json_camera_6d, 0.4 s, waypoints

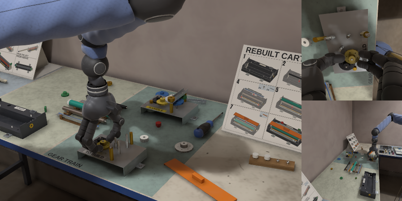R -146 137 1287, 4 90 44, -67 35 -65, 32, tips 0 -29 159, 15 27 161, -15 26 160. Base. Camera 727, -4 -90 -44
{"arm": {"position": [-0.146, 0.137, 1.287], "rotation": [0.737, 0.268, -0.620, -0.674, 0.346, -0.653], "gripper": 0.032, "thumb": [0.000, -0.029, 0.159], "index": [0.015, 0.027, 0.161], "middle": [-0.015, 0.026, 0.160]}, "base": [0.000, 0.000, 0.000]}

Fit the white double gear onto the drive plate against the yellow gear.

{"arm": {"position": [-0.146, 0.135, 1.286], "rotation": [0.737, 0.268, -0.620, -0.674, 0.346, -0.652], "gripper": 0.051, "thumb": [0.000, -0.039, 0.161], "index": [0.015, 0.037, 0.163], "middle": [-0.015, 0.037, 0.162]}, "base": [0.000, 0.000, 0.000]}
